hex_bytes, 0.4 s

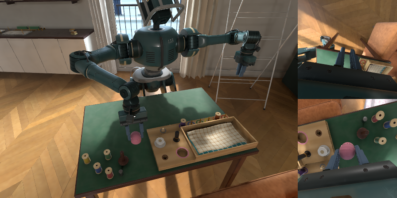R -73 553 469, 5 97 -24, -97 -1 -25, 44. L 516 482 857, 1 100 -1, 23 -1 -97, 16. Base. Camera 666, -2 61 80, 100 3 0

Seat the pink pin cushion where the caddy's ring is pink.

9E049B8D28427F970FA09800800800800800800DAE800800800
